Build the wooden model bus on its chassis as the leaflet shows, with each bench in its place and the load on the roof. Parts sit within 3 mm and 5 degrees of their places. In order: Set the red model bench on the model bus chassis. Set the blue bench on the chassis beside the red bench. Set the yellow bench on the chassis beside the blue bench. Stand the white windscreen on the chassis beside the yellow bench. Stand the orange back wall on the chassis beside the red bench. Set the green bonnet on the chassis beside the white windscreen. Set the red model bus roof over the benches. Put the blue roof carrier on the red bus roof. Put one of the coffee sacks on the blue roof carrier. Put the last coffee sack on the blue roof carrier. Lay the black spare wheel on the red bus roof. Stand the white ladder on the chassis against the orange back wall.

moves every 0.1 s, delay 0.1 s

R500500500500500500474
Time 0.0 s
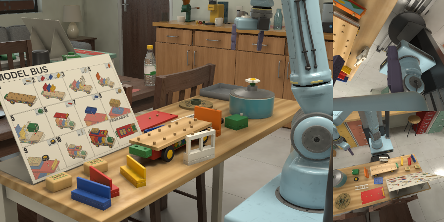C516 R573544595495600503599505509072e575479512

R496499496
R489498490500498500500
R481497481500492500500
R472497474501483500500
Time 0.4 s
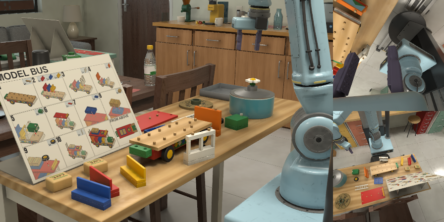C516 R570543591495600503599504512046e577478510

R468497469501475499500
R466497467501471499500
R465499467501469499500
R465500467501467499500
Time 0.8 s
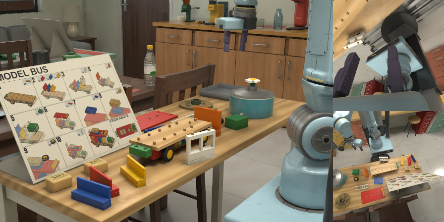C516 R554542576495600503584502554046e600477506

R466501469501467499500
R468502470502468499500e508501504
R469503470502469499500e504501505
R469504470502468499500e497500503
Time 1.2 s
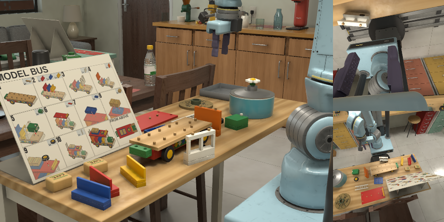C516 R540543562495600504549499587046e604477508

R469505470502468498500e492499501
R470505471502469498500e489499500
R470506472502469499500e486499499
R469507471502467499500e483499496
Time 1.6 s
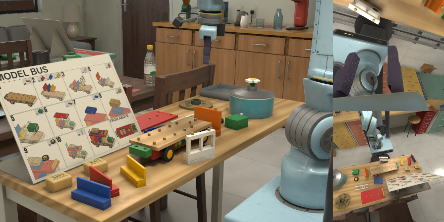C516 R529545551496600505509495599046e601477508

R470508472502468498500e481499494
R470509471503468498500
R470509471503468498500
R470510472503468498500
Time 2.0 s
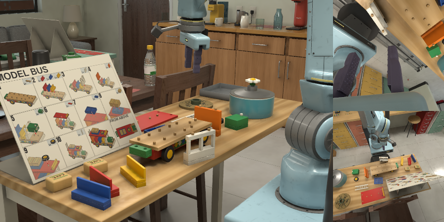C516 R514549537496600507455492589046e590477504

R469512472503468499500
R470513471503468499500
R470514471503468498500
R469516471503468498500
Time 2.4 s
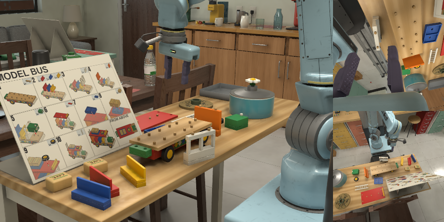C516 R503554526494599509422490562046e581477499

R469517471504469498500
R469518470504468498500
R469521470503468498500
R468524470503468497500
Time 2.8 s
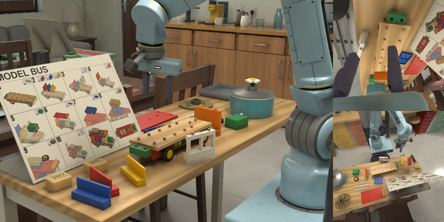C516 R489562513493599511402491518046e568480490

R468526469504469497500
R466530468504469498500
R467533469504470498500
R468536470503472498500
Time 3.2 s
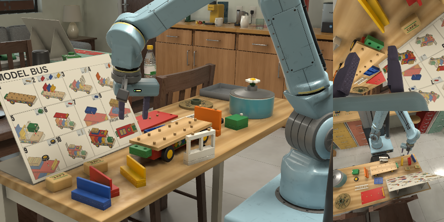C516 R475574499491599513404495471046e554485483

R470538471503476498500
R473539474503481499500
R477536478502487499500
R484527485e479518487
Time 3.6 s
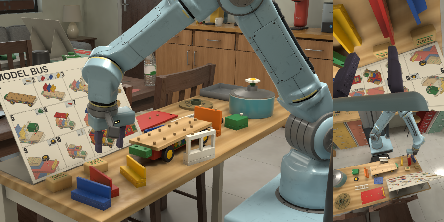C516 R463591487490598514419500441046e538495476

R491516492
R496506496
R500501500
hold
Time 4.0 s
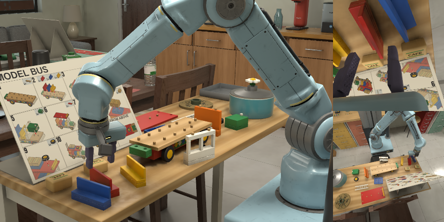C516 R459597484490598514420500440046e532500473

hold
R503502502500500500493
R507505503500500500484
R510509504
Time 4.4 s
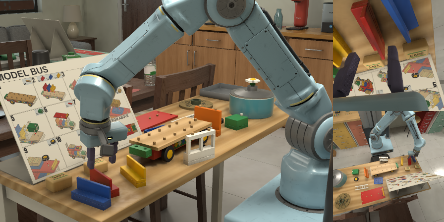C516 R460598484490598514420500440043e532500473

R510513503499500501480
R506517502
R502519501500500500500
R500517500
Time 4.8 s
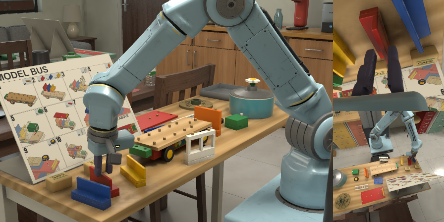C516 R464605486489598513420499440018e531501473

R500512500500500500495
R502506501
R503502502
hold
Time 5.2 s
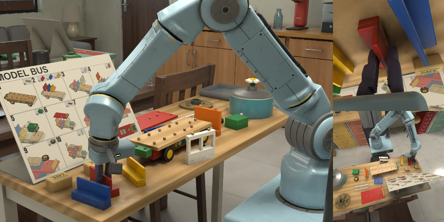C516 R464608486489598513420499440013e529502473

hold
R500500500500500500487
hold
hold
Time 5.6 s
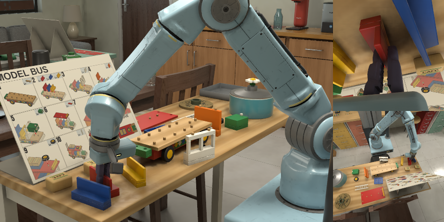C516 R464608486489598513420499440006e530502473

hold
hold
hold
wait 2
R500493500
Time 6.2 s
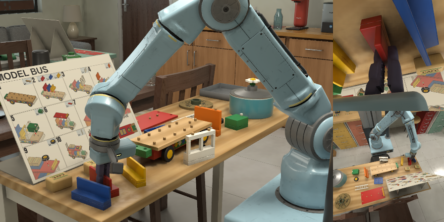C516 R464608486489598513420499440005e530502473

R501484501
R505474508500498500500
R510469517500497499500
R517470528500496499500
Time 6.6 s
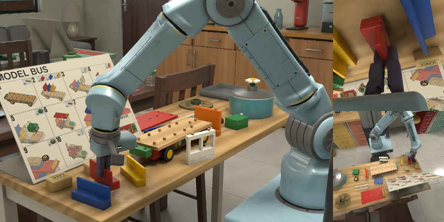C516 R465602487489598513421499439005e533499475

R521476536500494500500
R523481540500494500500
R525484541501494500500
R526488542501494500500
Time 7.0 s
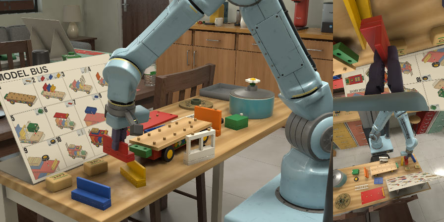C516 R475590504488599512427499432005e546488488

R527490544500494499500
R525493544500494499500
R526494545501494500500
R526498543501494500500
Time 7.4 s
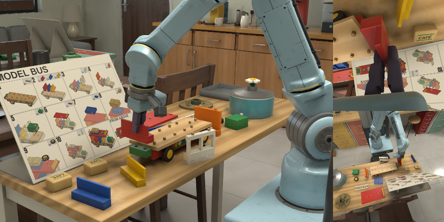C516 R485586521487599511433500426005e552485495

R523501538500494499500
R517505528500495499500
R510506517500497500500
R504504507
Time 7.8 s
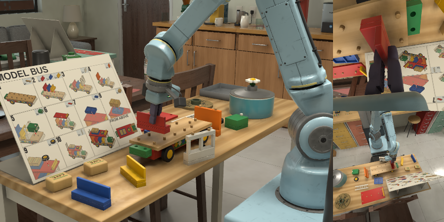C516 R495587538487599510440500420005e556483504

hold
hold
hold
R500501500
R501502499
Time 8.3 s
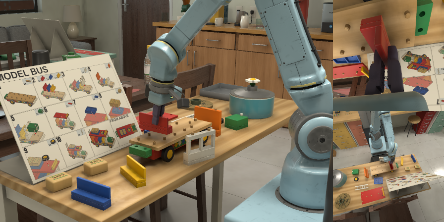C516 R495588539486599510440500420005e556483504

R501504499
R501505498
R501505499
R501505499
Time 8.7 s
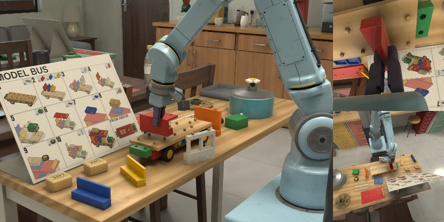C516 R496589539486599510440500420005e556484504

R501506500
R500506500
R500506500
R500506500
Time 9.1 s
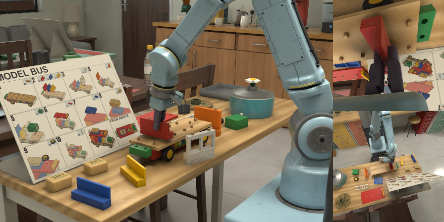C516 R496592538486599510440500420005e554484505

R500505500
R500505500
R500500500
hold
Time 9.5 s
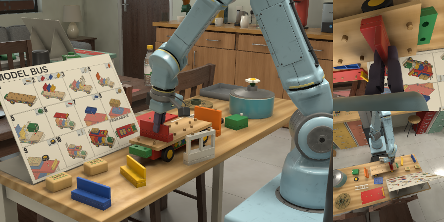C516 R496593538486598510440500420005e553484505

hold
hold
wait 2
R500500500500500500510
hold
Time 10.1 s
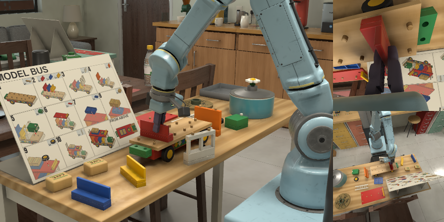C516 R496593538486599510440500420006e553485505

hold
hold
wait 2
R499499499
R499497498
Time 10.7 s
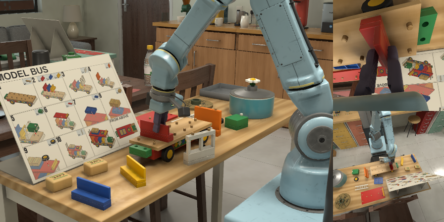C516 R496593538486599510440500420016e553485505

R499488498
R499481499500499500500
R499481498501496500500
R498486497502491499530
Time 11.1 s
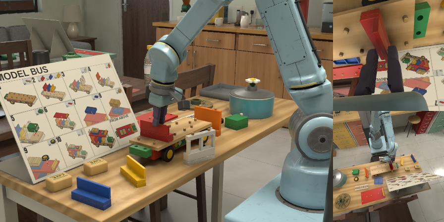C516 R495587538486598510441500419016e556483504

R496492494503483498500
R494495491504476498500
R492497488505472498500
R491498486506469498500
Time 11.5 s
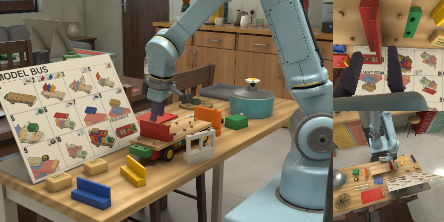C516 R494584534485598511466506406045e559482503

R490499485506468498500
R490500484506469498500
R489500484507470497500
R489501484507470497500
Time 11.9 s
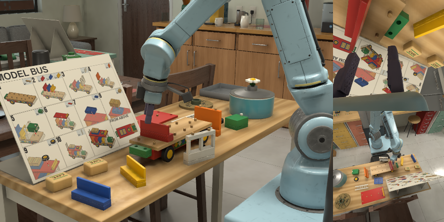C516 R489584527483598513519516403046e559482502

R489502483506469497500
R489502482506469497500
R489502482507470497500
R489503483507470497500
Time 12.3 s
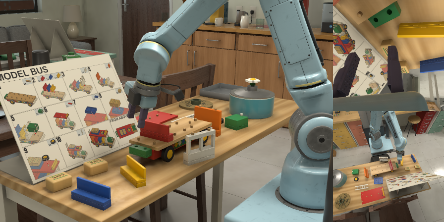C516 R484584519481597514561523424046e557483502

R488503482507469497500
R488503482508470497500
R488503481508470497500
R488505481508470497500
